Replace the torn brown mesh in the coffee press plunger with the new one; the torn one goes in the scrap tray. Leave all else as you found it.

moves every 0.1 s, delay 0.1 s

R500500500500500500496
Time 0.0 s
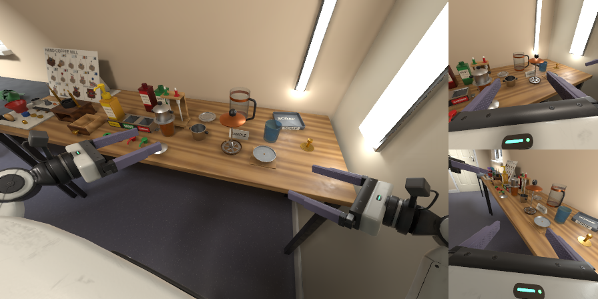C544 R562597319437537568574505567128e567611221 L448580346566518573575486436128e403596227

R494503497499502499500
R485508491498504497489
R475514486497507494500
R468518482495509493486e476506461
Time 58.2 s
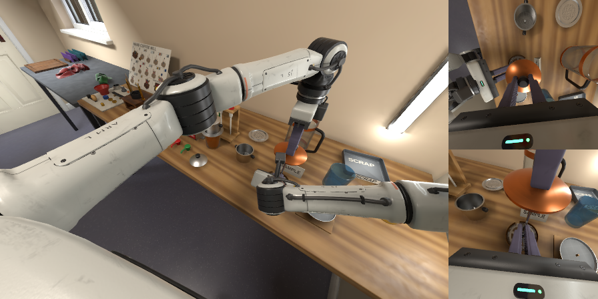C544 R557623342537563568588500452007e595549271 L560591343503600499554499584029e491534314

hold
R501503502500500500500 L501502503
hold
hold
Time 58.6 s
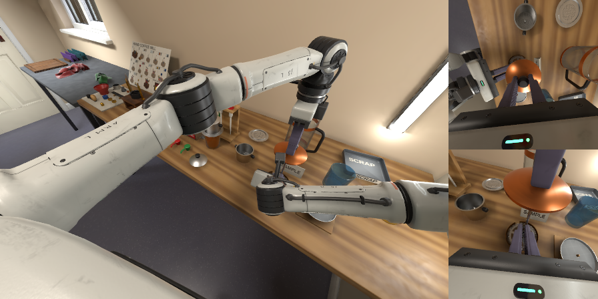C544 R557623342537563568588500452007e594549270 L560590343503600498554500584029e491533312

hold
hold
R501502500499500500523 L500500500
L500498500
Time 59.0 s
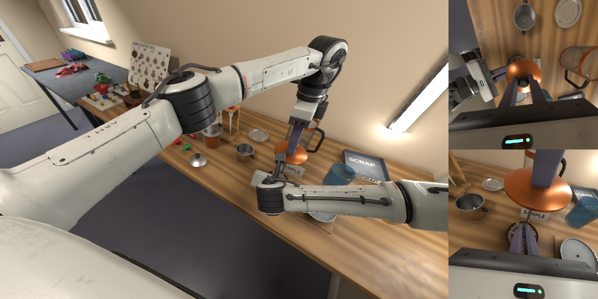C544 R557623342537563568588500452007e594549270 L560591343503600498554500584029e491533313

L499498499
L498499499
R500503499 L497500499
R499506499499500501500
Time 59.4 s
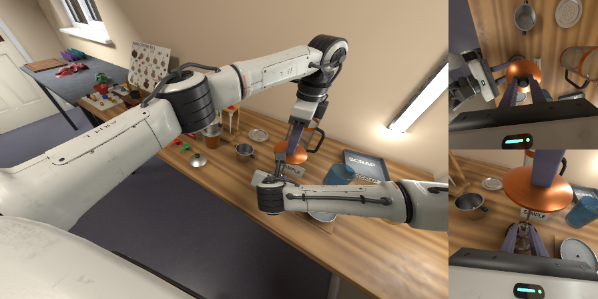C544 R557623342537564567588500452030e595548270 L560590343503600498554500584029e490533313

R499508498
R499507498 L500501500
hold
hold
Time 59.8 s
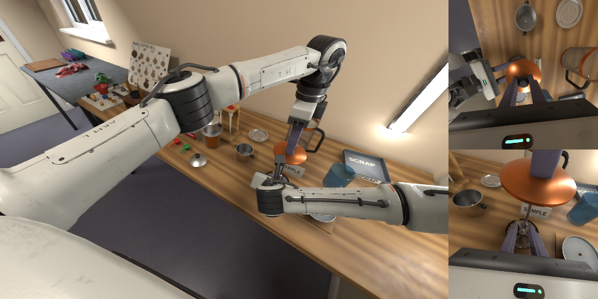C544 R556626341537565567588500452030e594550270 L559591343503600498554500584029e489533313

R500501500
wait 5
R499500498
hold
hold
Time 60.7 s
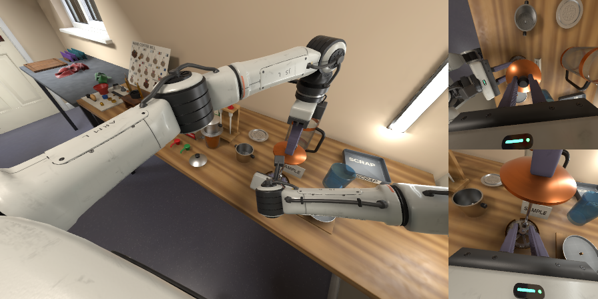C544 R556626341537565567588500452030e594550270 L559591343503600498554500584029e489533313

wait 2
L500501500
L500503500
L500504500
hold
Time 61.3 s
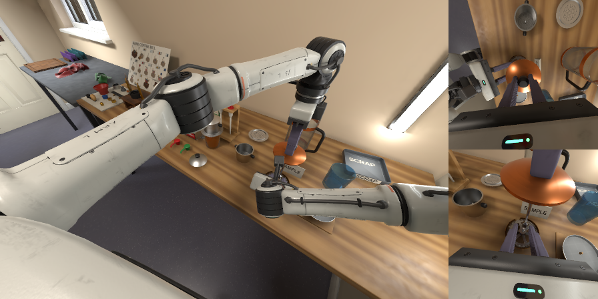C544 R556626341537565567588500452030e594550270 L559591343503600498554500584029e489534314

hold
R500501502 L500506501
R500501503 L500509501
L501512501
L501515501
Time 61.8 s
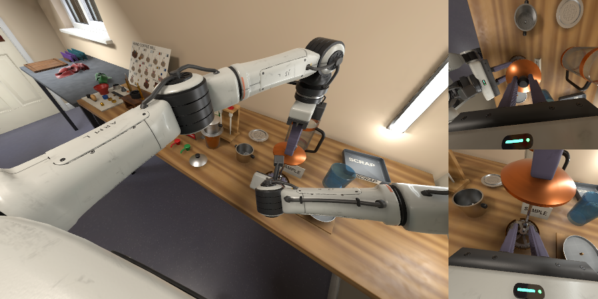C544 R556626342537564567588500452030e594550271 L559591343503600498554500584029e490534314

R501501501500500500478
hold
hold
hold
hold
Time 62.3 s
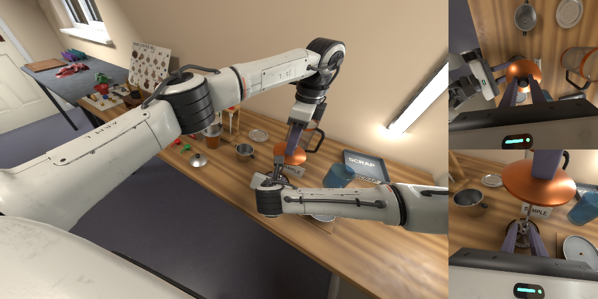C544 R556626342537564567588500452029e594551271 L560591343503600498554500584029e490534314

R500501502
hold
R500499502
R500498502
R500496502
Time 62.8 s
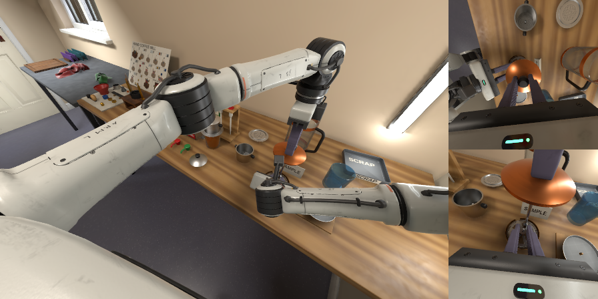C544 R556626342537565567588500452019e594550271 L560591343503600498554500584029e490534314

R500496502
R501497502
hold
hold
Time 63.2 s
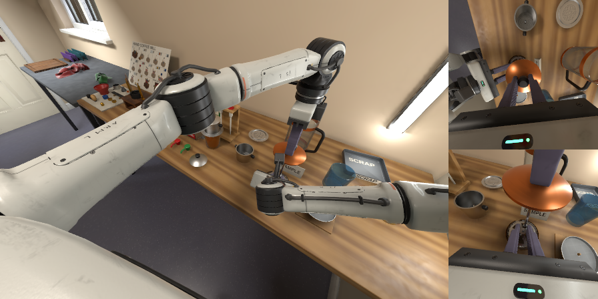C544 R556624342537565567588500452019e595549271 L560591343503600498554500584029e490534314

hold
L500505501
L500494501
L500476501
R500498500 L500460499
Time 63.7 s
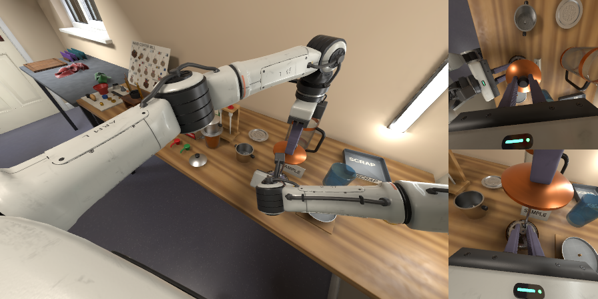C544 R556624341537565567588500452019e594549270 L559589343503600498554500584029e490533313

R500489498 L500460498
R500483497 L498469502
R501483495499502500500 L493481508
R503487489499503500500 L486491515
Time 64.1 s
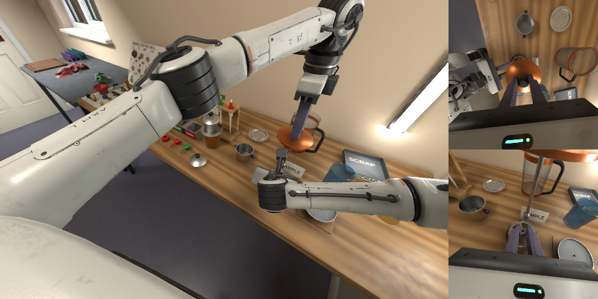C544 R556619341537565567588500452019e595547270 L559574344503600498554500584029e492524311

R508490477500505500500 L480497522
R513494465500508500500 L478499525
R516497457500509500500 L481500521
R516500456500508499500 L487500515
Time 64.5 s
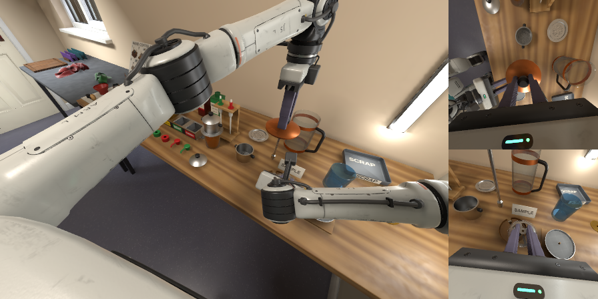C544 R560615329542565563583500444019e599545268 L550572353503600498554500584029e489523312

R513501465500506499500 L493500508
R509501476500505500500
R505501487
L500500500
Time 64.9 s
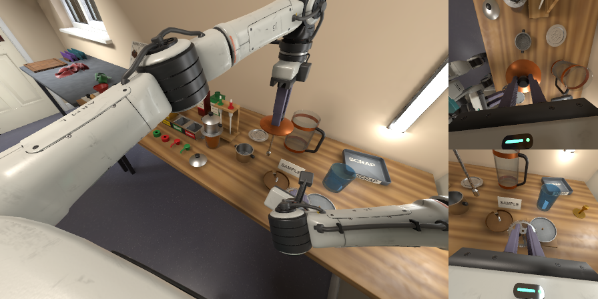C544 R565615316547565560578501438019e603547265 L548572356503600498554500584029e487522313

hold
hold
R512503498 L500500500
R525506497
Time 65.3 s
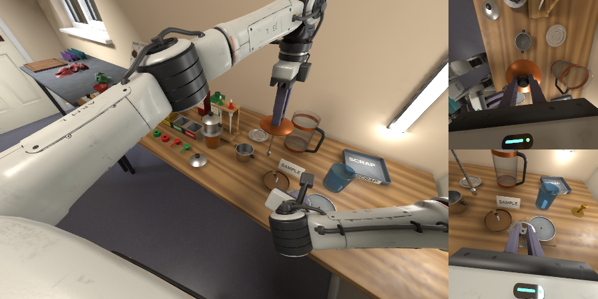C544 R565616315547565560578500438019e603547265 L548573356503600498554500584029e488522313

R537508496e525492480
R541508496
R533508497
R520508498
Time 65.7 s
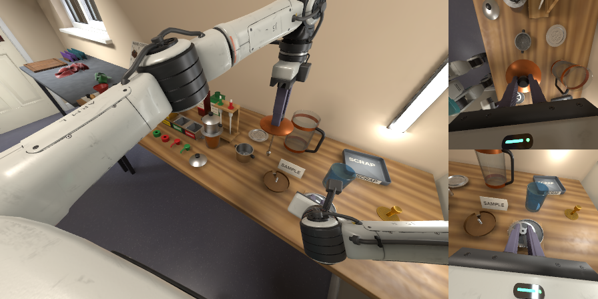C544 R581619314547565560578500437019e614544257 L548573356503600498554500584029e487523313

R509507499
R502506500
R501507500
R500507499
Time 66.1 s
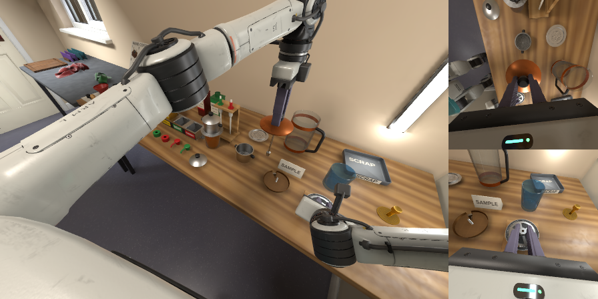C544 R585622313547565560578500438019e617545253 L548573356503600498554500584029e487523313

R500505499
hold
hold
R500500500500500500500
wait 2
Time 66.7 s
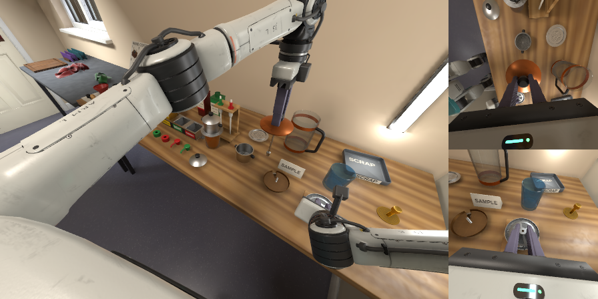C544 R585623313548564560578500438019e617546253 L548573356503600498554500584029e488523313

hold
R500500500500500500515
hold
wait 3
R498494498
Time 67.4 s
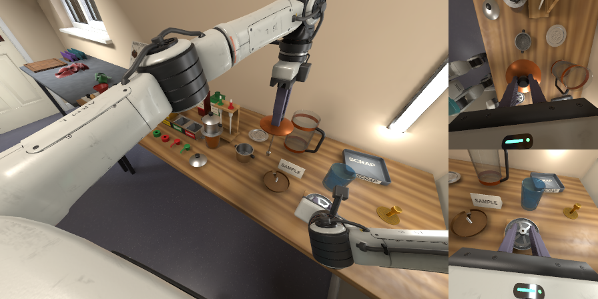C544 R585623313548564560578500438034e617546253 L548573356503600498554500584029e487523313

R496487497499500500512
R490485501499497500500
R482489507499494500520
R474494515499490501500
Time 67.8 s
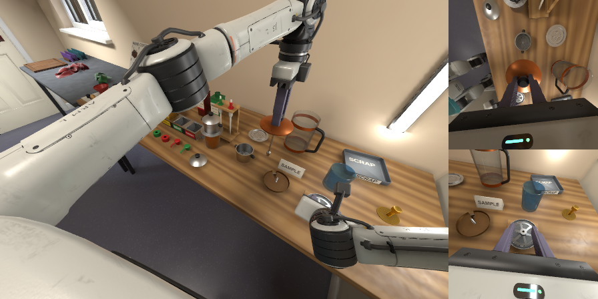C544 R583619313547565560579500439046e617544254 L548573356503600498554500584029e487523313

R468499521499487501522
R465501524499485500500
R462501525499484501520
R463501523499485501500
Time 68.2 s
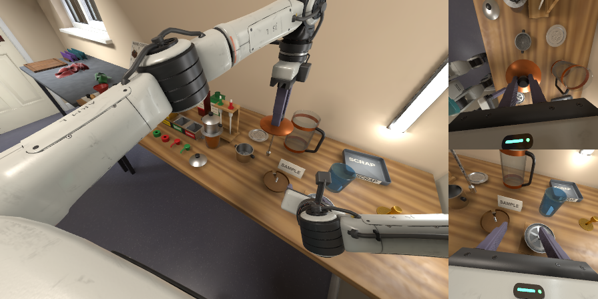C544 R570618321535566566589499454087e612542258 L548573356503600498554500584029e487523313

R467501521500486501508e487495511
R474501517500489501500e491494508
R483500511499493500500e494498505
R491500505500496500500e497501502
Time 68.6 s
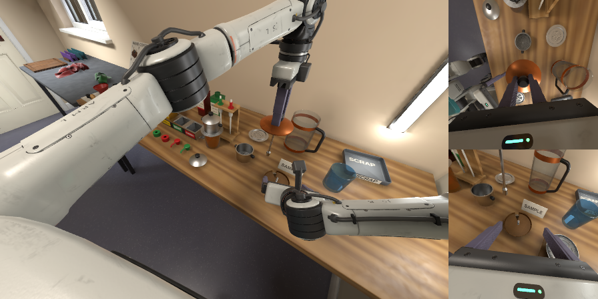C544 R556618330521567571596500473114e607540263 L548573356503600498554500584029e488523313

R497500502
hold
R500501500
hold
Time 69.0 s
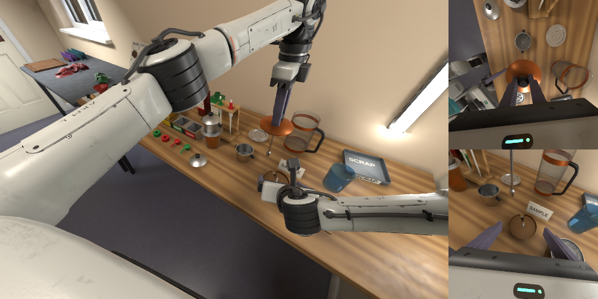C544 R553618332518567572597500476114e606541264 L548573356503600498554500584029e487523313

hold
R501505506498500501500
R503511512496500501496
R504516517496500501500
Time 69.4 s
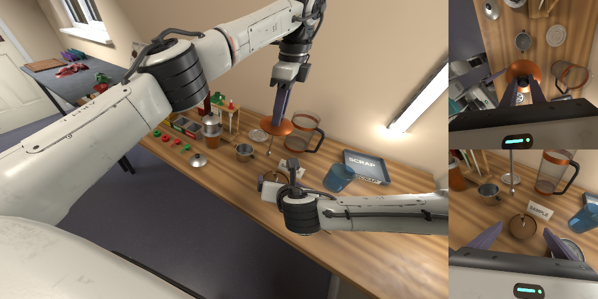C544 R554620333518568571597500476114e606541264 L548573356503600498554500584029e487523313

R504518519497500501493
R503515516
R502511511
R501505505
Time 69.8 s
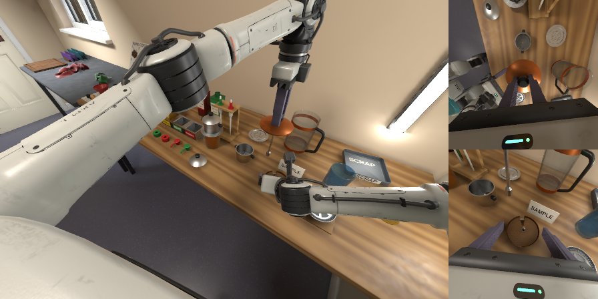C544 R555627340517571568597500476107e604544265 L548573356503600498554500584029e487523313

R501501501
hold
R500500500
R500500500500500500477
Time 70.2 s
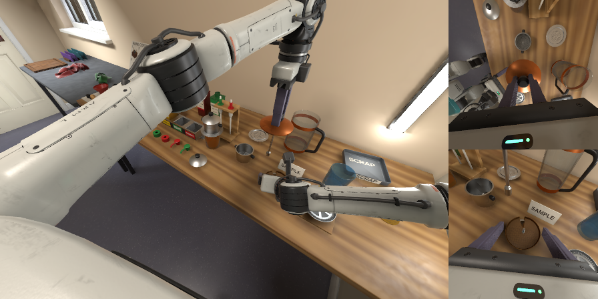C544 R556628342517571568597500476107e603545265 L548573356503600498554500584029e487523313

hold
hold
hold
hold
hold
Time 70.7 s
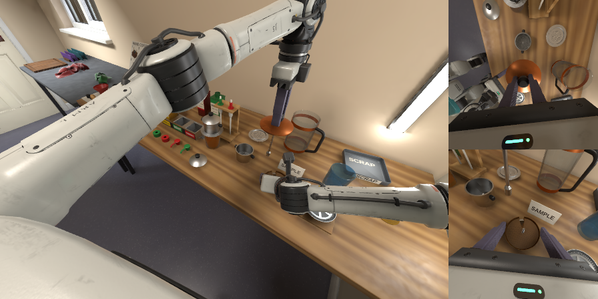C544 R556628342517571568597500476096e603545265 L548573356503600498554500584029e487523313

R500498500
R500490500
R500480500
R500474501
R501472500
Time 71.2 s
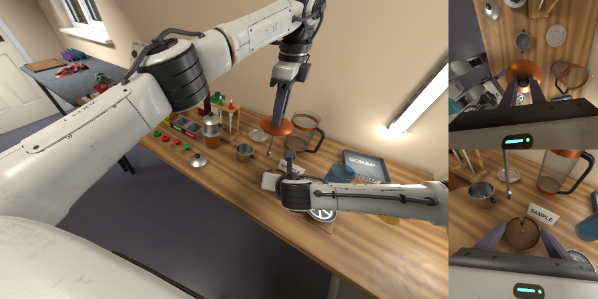C544 R556624342517571568597500476096e604542265 L548573356503600498554500584029e487523313

R509472502500502500500
R519473504500505500500
R529471505500507500500
R536469506500509500500
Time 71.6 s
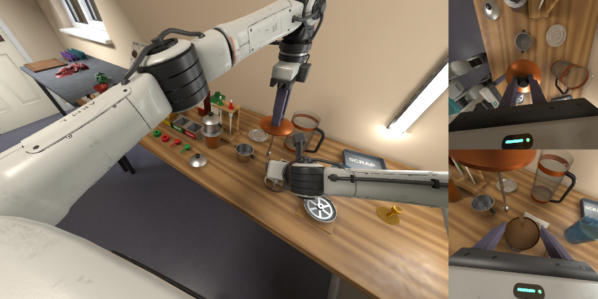C544 R560612343519571568596500473096e607535263 L548573356503600498554500584029e487523313

R539467507500510500500
R540467507500510500500e509478488
R540467507500510499500e508478488
R541468507500511499500e507483489
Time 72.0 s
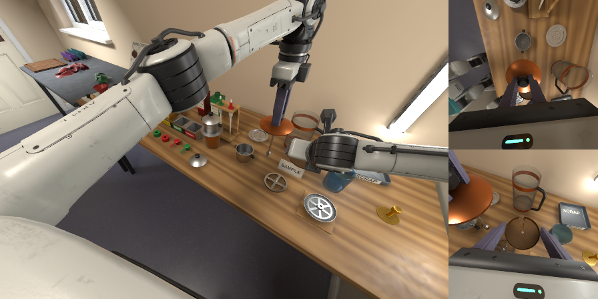C544 R576597345528571564592500460096e613526257 L548573356503600498554500584029e487523313

R543472508500512500500
R546479508500512500500
R550491508500512499500
R550503508501512499500
